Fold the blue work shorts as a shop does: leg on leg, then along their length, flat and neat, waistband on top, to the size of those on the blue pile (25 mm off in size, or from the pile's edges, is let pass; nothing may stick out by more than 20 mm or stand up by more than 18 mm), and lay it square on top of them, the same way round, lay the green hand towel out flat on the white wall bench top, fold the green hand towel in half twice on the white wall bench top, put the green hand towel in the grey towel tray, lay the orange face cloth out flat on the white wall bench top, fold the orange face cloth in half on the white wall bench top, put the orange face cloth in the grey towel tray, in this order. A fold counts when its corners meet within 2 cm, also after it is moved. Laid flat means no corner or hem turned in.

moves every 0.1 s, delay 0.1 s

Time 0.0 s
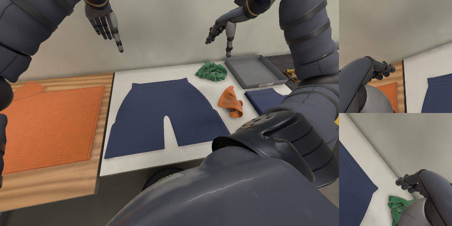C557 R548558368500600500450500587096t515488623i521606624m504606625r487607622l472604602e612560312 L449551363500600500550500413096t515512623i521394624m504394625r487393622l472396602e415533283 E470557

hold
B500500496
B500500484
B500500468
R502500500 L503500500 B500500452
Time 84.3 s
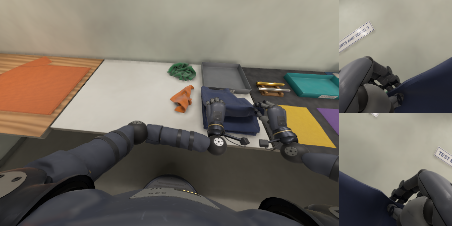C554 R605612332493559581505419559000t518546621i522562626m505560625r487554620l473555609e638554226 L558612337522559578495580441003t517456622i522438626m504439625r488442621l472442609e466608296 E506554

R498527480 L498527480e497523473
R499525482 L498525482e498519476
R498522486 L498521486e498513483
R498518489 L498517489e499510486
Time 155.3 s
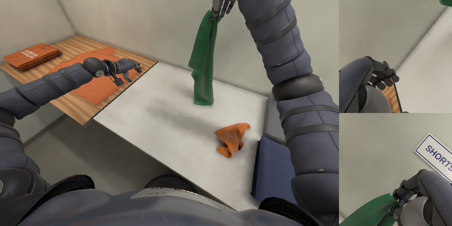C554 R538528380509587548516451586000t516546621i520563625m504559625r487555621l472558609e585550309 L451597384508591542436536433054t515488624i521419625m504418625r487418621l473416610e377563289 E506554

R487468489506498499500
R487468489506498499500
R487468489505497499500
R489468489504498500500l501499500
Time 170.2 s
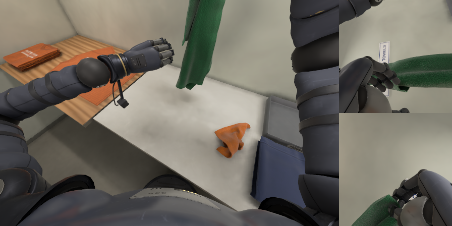C554 R526494369506577563507437577000t516546621i519563626m504559625r487555621l473557609e578528308 L493553347536529589412542522043t515482624i521424625m504424625r487423622l472421609e380568290 E506554

L502497491499494482500
L502498492499494482500
L502498493500494482500
L502498494500494482500t500499500i500501500r500501500l500501500
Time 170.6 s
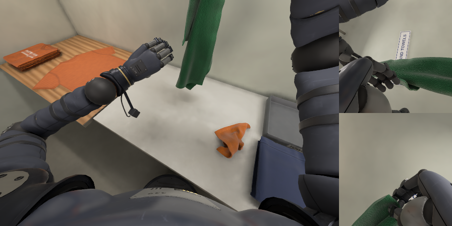C554 R526494369506577563507437577000t516546621i519563626m504559625r487555621l473557609e578528308 L494551343535521591425564514043t515482624i521424625m504424625r487423622l472421609e387589287 E506554

L502498494499494482500
L503498494499494482500
L503498494500494483500
L503498494500494483500
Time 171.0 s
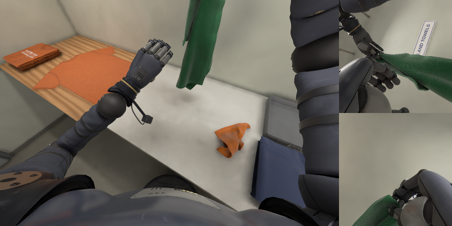C554 R526494369506577563507437577000t516546621i519563626m504559625r487555621l473557609e578528308 L494550341532513594444582508042t515482624i521425625m504424625r487424622l472422609e404611279 E506554

L504498495499495482500m500501500
L503498496499495482500
L503498496500494482500
L504498497500494484500e556522466
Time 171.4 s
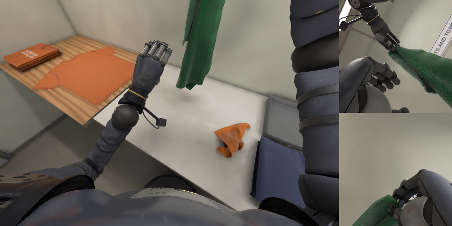C554 R526494369506577563507437577000t516546621i519563626m504559625r487555621l473557609e578528308 L495549339527506596468595503041t515482624i521425625m504425625r487424622l472422609e427627265 E506554

L503499498499496490500e524508487
Le489496510
Le471489522
Le466484526
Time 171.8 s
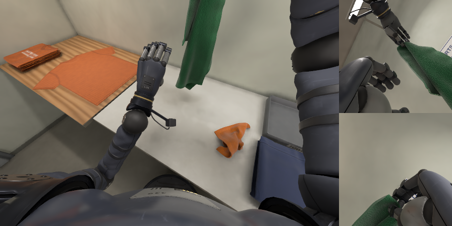C554 R526494369506577563507437577000t516546621i519563626m504559625r487555621l473557609e578528308 L496549339524505597476597501041t515482624i521425625m504425625r487424622l472422609e428627266 E506554

L500499500e466480528
Le467477530
L501500500500500499500t500499500i500501500r500501500l500501500e473478527
L501499499500498492500e499495511
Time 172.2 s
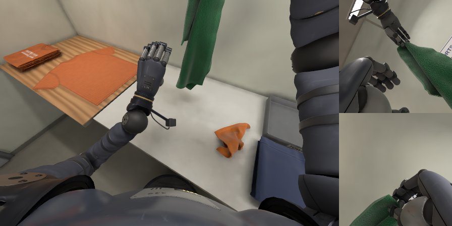C554 R526494369506577563507437577000t516546621i519563626m504559625r487555621l473557609e578528308 L496548339524504597477597501041t515481624i521425625m504425625r488424622l472422609e415618278 E506554

L503498498499496486500
L505498498499495483500
L505498498499496482500t500499500
L504498499499498482500m500501500e531510491
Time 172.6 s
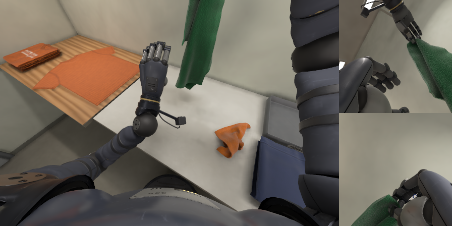C554 R526494369506577563507437577000t516546621i519563626m504559625r487555621l473557609e578528308 L497547339519500598500600499040t515481624i521426625m504425625r488425622l472423609e429625273 E506554

L503498500498500482500e518501504
L503498501498501481500e510495514
L503498501498502481500r500501500e513497511
L504498502498502482500
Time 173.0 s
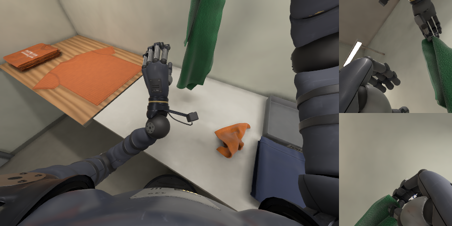C554 R526494369506577563507437577000t516546621i519563626m504559625r487555621l473557609e578528308 L499547339520498598528596497039t515480624i521426625m504426625r488425622l472423609e436624276 E506554

L505497502498502482500
L505497502499501482500e524500500
L504498502499501481500t500499500i500501500l500501500e517495510
L504498503498501481500m500501500e518495509
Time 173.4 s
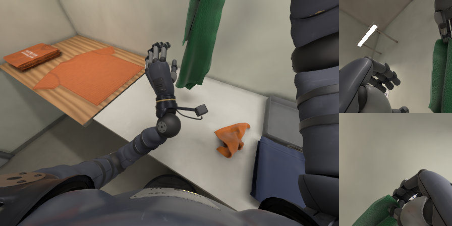C554 R526494369506577563507437577000t516546621i519563626m504559625r487555621l473557609e578528308 L500545340521494598553584494039t515480624i521426625m504426625r488426622l472423609e445624277 E506554

L505499504498502482500e524498502
L506498504498502482500e524497502
L505498504498501482500e518492512
L505498505498501481500e512487521
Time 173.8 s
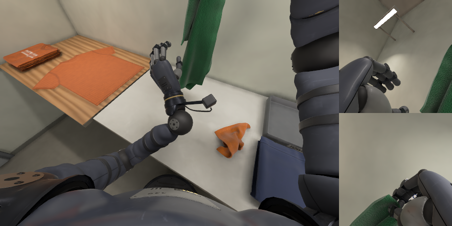C554 R526494369506577563507437577000t516546621i519563626m504559625r487555621l473557609e578528308 L503544342521491597574566490037t515479624i521427625m504427625r488426622l472424609e454622280 E506554

L506499506498502481500e510485523
L506498506498502482500e510484523
L506498506498502482500t500499500r500501500l500501500e511483522
L506498507498501482500e511482522
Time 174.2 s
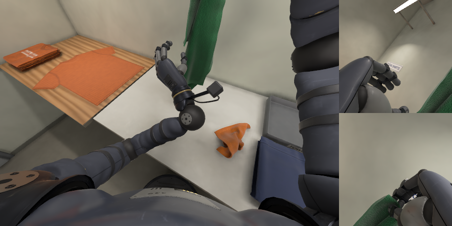C554 R526494369506577563507437577000t516546621i519563626m504559625r487555621l473557609e578528308 L505544344521487597589543487037t515479624i521427625m504427625r488426622l472424609e458615290 E506554

L506498507498501482500e511481521
L506498508498502482500e510480519
L507498508498502481500t500499500e510480518
L507499509498502481500t499500500m500501500e510480517
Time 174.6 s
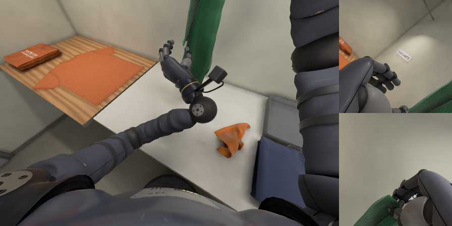C554 R526494369506577563507437577000t516546621i519563626m504559625r487555621l473557609e578528308 L508543348519484597597516484036t515479624i521427625m504427625r488427622l472425609e463607298 E506554

L506499509498501483500i500501500e509482515
L503499505498501490500e506488509
L501499501
hold
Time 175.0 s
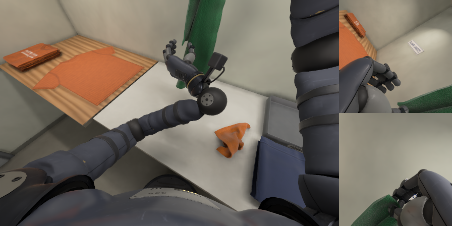C554 R526494369506577563507437577000t516546621i519563626m504559625r487555621l473557609e578528308 L510543350517483597598500482035t515478624i521428625m504428625r488427622l472425609e465602302 E506554

hold
hold
hold
L500499500
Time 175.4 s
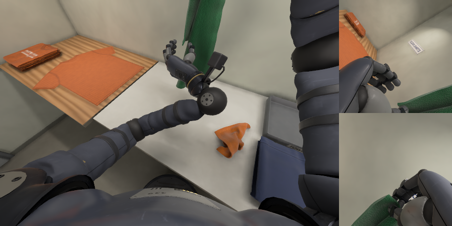C554 R526494369506577563507437577000t516546621i519563626m504559625r487555621l473557609e578528308 L510543350518483597598500482035t515478624i521428625m504428625r488427622l472425609e465602302 E506554

hold
hold
hold
hold
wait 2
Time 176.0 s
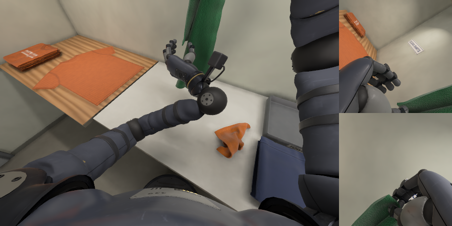C554 R526494369506577563507437577000t516546621i519563626m504559625r487555621l473557609e578528308 L510542350518483597598500482035t515478624i521428625m504428625r488427622l472425609e465602302 E506554

hold
hold
L501500505t500499500r500502500l500502500e498496504
L501500511501500499500t501494499i500503500m500501500r500503500l500503500e496492508
L502500514t500497500m500503500r500503500e494489511
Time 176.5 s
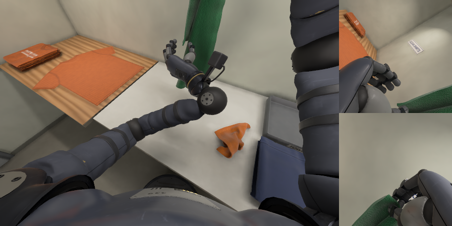C554 R526494369506577563507437577000t516546621i519563626m504559625r487555621l473557609e578528308 L510542352518483597598500482035t515478624i521428625m504428625r488428622l472426609e464600304 E506554

L502500514500500500500t501492498i500504499r500503500l500503500e493487512
L502500514t500500501i500502500e493487511
L502500513t501494499i500504500e495489509
L502500513t501487497i500508499m500503499e496491507
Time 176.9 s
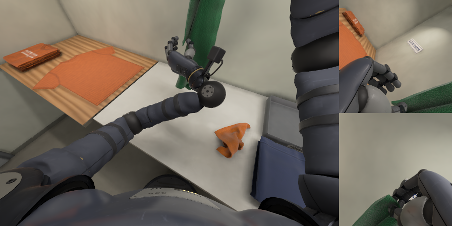C554 R526494369506577563507437577000t516546621i519563626m504559625r487555621l473557609e578528308 L511543358517482597598500482026t515473624i521432625m504431625r488431622l472429609e462595308 E506554

L501500512t500502500i500499500m500501500e496492507
L501500510e496492506
L501500508e497492506
L501500505e497492505
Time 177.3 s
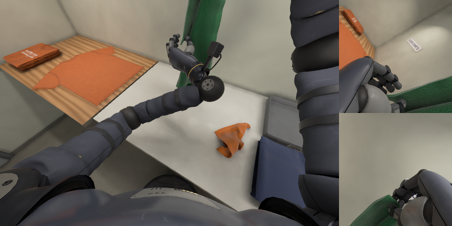C554 R526494369506577563507437577000t516546621i519563626m504559625r487555621l473557609e578528308 L511543363517482597598500482025t515472624i521433625m504432625r488431622l472429609e460592311 E506554

L501500503e497493505
hold
hold
hold
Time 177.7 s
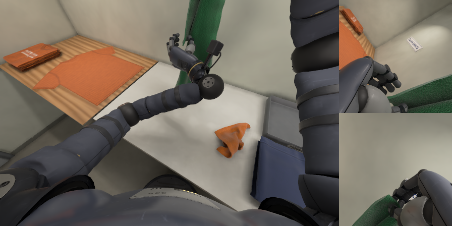C554 R526494369506577563507437577000t516546621i519563626m504559625r487555621l473557609e578528308 L512543364517483597598500482028t515474624i521432625m504432625r488431622l472429609e460590312 E506554

hold
hold
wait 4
Lt500497500i500503500m500504500r500504500l500504500
Lt500496500i500502500m500501500
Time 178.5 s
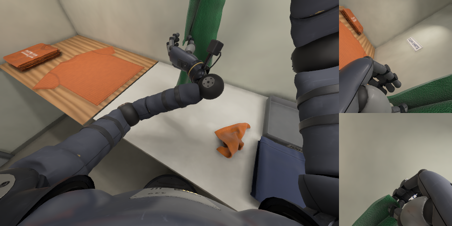C554 R526494369506577563507437577000t516546621i519563626m504559625r487555621l473557609e578528308 L512543364517483597598500482027t515474624i521432625m504432625r488431622l472429609e460590312 E506554

Lt501485496i500507498m500504499
Lt500497500i500501500m500501500r500504500l500504500
Lt501487496i500507498m500504499r500504500l500504500
Lt499506502i500499501m500501501r500499500l501500500
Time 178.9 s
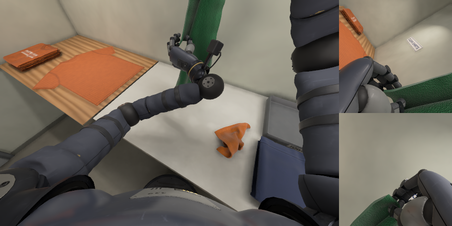C554 R526494369506577563507437577000t516546621i519563626m504559625r487555621l473557609e578528308 L512543364517483597598500482015t516465623i521436624m504435625r488436622l472434609e460590312 E506554

Lt500498500i500501500m500501500r500502500l501502500
Lt499505503i500498502m500501501
Lt500501501i500502501m500503500
Lt500502500i500501500m500501500r500502500l500502500
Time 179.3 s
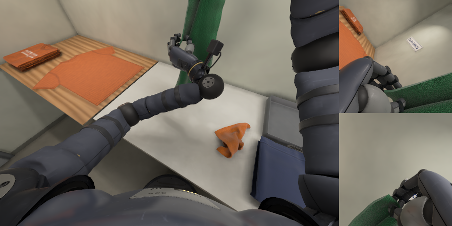C554 R526494369506577563507437577000t516546621i519563626m504559625r487555621l473557609e578528308 L512543364517483597598500482014t515466624i521437625m504437625r488439622l473437609e460590312 E506554

Lt501486496i500508498m500504499r500504500l500504500
Lt500501500i500501500m499500500r500501500l500501500
Lt501492498i500505499m500502499r500504500l500503500
Lt501489496i500507498m500504499l500503500
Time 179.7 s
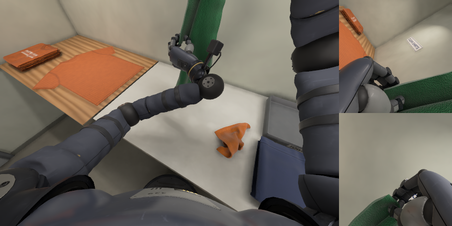C554 R526494369506577563507437577000t516546621i519563626m504559625r487555621l473557609e578528308 L512543364517483597598500482006t515461623i521441625m504440625r488441622l473439609e460590312 E506554

Lt502481492i500511496m501506498
Lt503475487i499514494m500508497r500502500
Lt503474486i499516493m500507497l500501500
hold
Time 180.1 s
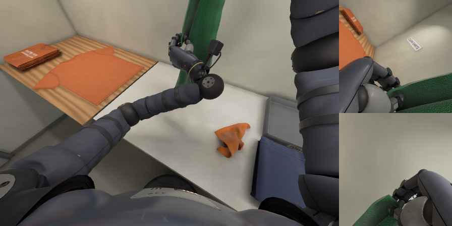C554 R526494369506577563507437577000t516546621i519563626m504559625r487555621l473557609e578528308 L512543364517483597598500482000t516456621i521443624m504444623r488445622l473443609e460590312 E506554

Li499517493r500501500l500502500
Lt503475487m501506498r500502500
Li498518493
Lr500502500l500501500
Lt503474486i498519492m500507497l500501500
Lr500501500
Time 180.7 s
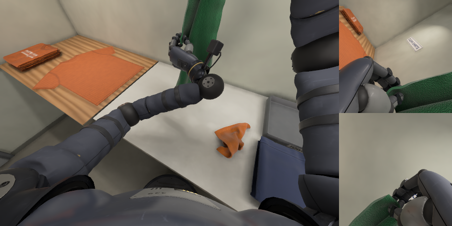C554 R526494369506577563507437577000t516546621i519563626m504559625r487555621l473557609e578528308 L512543364517483597598500482000t516456621i522443625m504445624r488447622l472445609e460590312 E506554

Li498519492r500501500l500501500
hold
hold
Li501520492
Lt505473486
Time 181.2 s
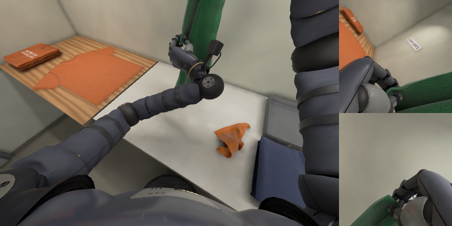C554 R526494369506577563507437577000t516546621i519563626m504559625r487555621l473557609e578528308 L512543364517483597598500482000t514455621i518442625m503446623r488448622l472446609e460590312 E506554

L499500500l500501500
R501500499 L496498501499500504500
R501500498500501501500 L491495501496500509500t505473485m501507497r500501500e491499502
R502500498499501502500 L488493501495500512500i504521491e490503500
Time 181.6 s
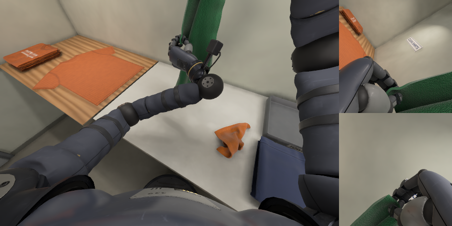C554 R526494369506577563507437577000t516546621i519563626m504559625r487555621l473557609e578528308 L511542364518485597598504482000t514455622i516442625m503446624r488448622l472447609e457589313 E506554

R502500497499501502500 L488493500495500513500e492506498
R503501497 L489492501494500513500e494507497
R503501497500501501500 L489491501494500513500e493502500
R504501498499502501500 L490492500495499513500t505473485
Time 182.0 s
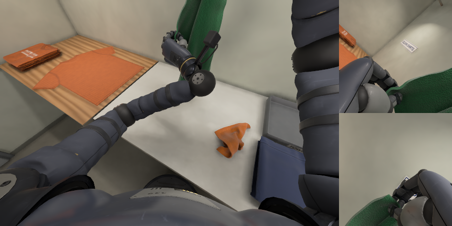C554 R527494368505578562509438578000t516546621i519563626m504559625r487555621l473557609e579529308 L506539365520497598596520481000t514455622i516442625m503446624r488449622l472447609e454592312 E506554

R504500498499501501500 L490491500495499513500
R503500498499501501500 L490491501495500513500
R503501497499501502500 L491490501495500513500
R503501497 L491490500495500513500
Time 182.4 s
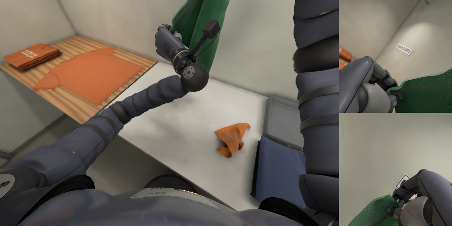C554 R529495367504579561512439578000t516546621i519563626m504559625r487555621l473557609e580529307 L501536365519508598590537479000t514455622i516442625m503446624r488449622l472447609e449588315 E506554

R504501498500501501500 L492490500495501513500
R504500498499502501500 L493490500495503513500e486487506
R504500497499501502500 L492490500495505512500e483489505
R504501497499501502500 L491489500495506511500e482489505
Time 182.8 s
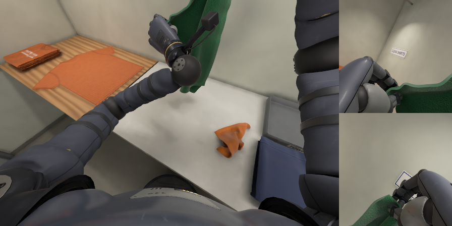C554 R530495366504580560515440579000t516546621i519563626m504559625r487555621l473557609e580529307 L498532365519520596581552473000t514455622i516442625m503446624r488449622l472447609e443583317 E506554

R504501498499501502500 L492489500496506511500
R505501498499501502500 L493488500496506512500
R505501497499501502500 L493488500496507512500
R505501497499502502500 L493488500495507512500
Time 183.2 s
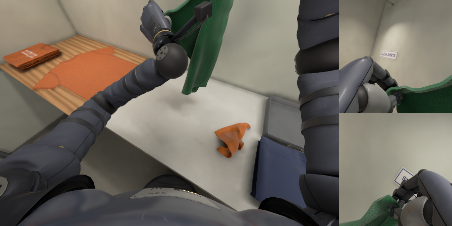C554 R532496365502581559518442579000t516546621i519563626m504559625r487555621l473557609e582530307 L495528365523530593568563463000t515455622i516442625m503446624r488449622l472447609e436579319 E506554

R505501498 L493487499495507511500
R505501498499501501500 L494487499496506511500
R506501497498501502500 L495487500496506512500
R506501497 L496487500496507512500e488482502
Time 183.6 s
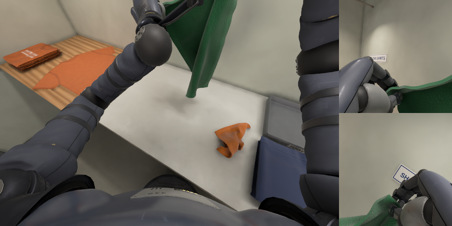C554 R534496364501582558521443580000t516546621i519563626m504559625r487555621l473557609e583530307 L492523365526540588552571452000t515455622i516442625m503446624r488449622l472447609e431573320 E506554

R505501498499501502500 L497486499496507511500e487481503
R504502497499502502500 L497485499495507510500
R505502496499502502500 L497484500494509509500e490480502
R506501496499502502500r500499500 L498483500494510508500e489478501
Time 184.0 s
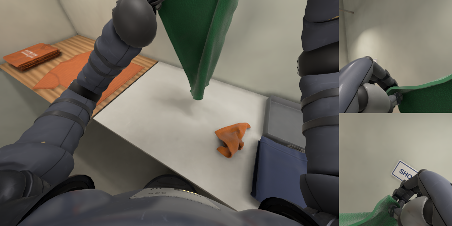C554 R537497363500583556524445580000t516546621i519563626m504559625r487555621l473557609e584531307 L491517365528551581534574442000t515455622i516442625m503446624r488449622l472447609e426564321 E506554

R506502496499501502500 L499482499494510507500e490479501
R505502496499501502500 L499481499494511506500e496482501
R505502496499502503500 L499481500493511506500e497481501
R505502496499502503500 L499480500493511506500e498480501
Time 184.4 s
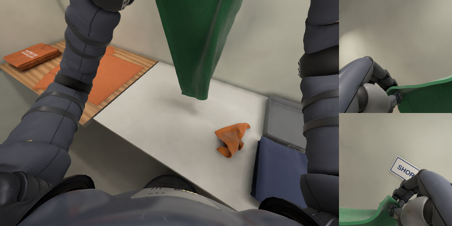C554 R539498361498583555527447581000t516546621i520563625m504559625r487555621l473557609e585532306 L491510364534561571517571431000t515455622i516442625m503446624r488449622l472447609e423556322 E506554

R506502495500502502500e508500497 L498480500494511506500e500480502
R506502495500502502500e510497495 L499480500494511506500
R505502495499502503500e509497495 L500479500494510506500
R503501497e505497497 L500484499496507504500
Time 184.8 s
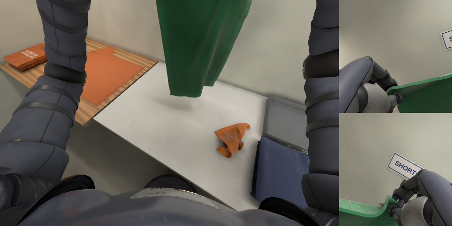C554 R541499359497584555532449580000t516546621i520563625m504559625r487555621l473557609e589532305 L490502364539571559499564423000t515455622i516442625m503446624r488449622l472447609e424547322 E506554

L500494499498503502500
R500500500 L499499500
hold
hold
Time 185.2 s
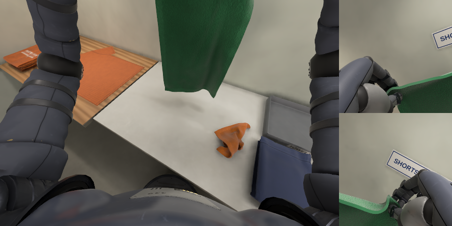C554 R542500359496584554533450580000t516546621i520563625m504559625r487555621l473557609e589531304 L490499364539574555493561421000t515455622i516442625m503446624r488449622l472447609e424545322 E506554

hold
hold
hold
hold
